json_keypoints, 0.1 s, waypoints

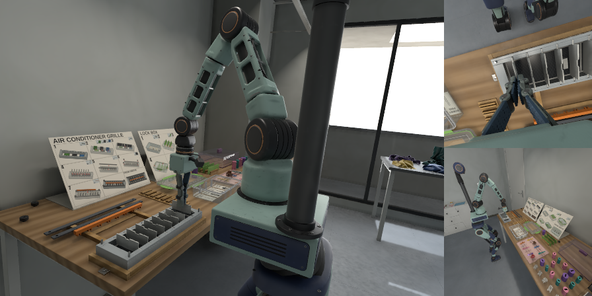R 367 -100 847, 1 0 -100, -1 100 0, 2. Base. Camera -138 610 1211, 44 -88 -17, -88 -46 8
{"arm": {"points": [365.8, -100.4, 967.1, 366.6, -111.2, 847.1, 366.5, -89.2, 847.2]}, "base": [0.0, 0.0, 0.000]}

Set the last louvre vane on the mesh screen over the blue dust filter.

{"arm": {"points": [365.9, -100.8, 967.3, 366.7, -110.5, 847.3, 366.8, -90.5, 847.4]}, "base": [-0.4, -0.5, -0.001]}
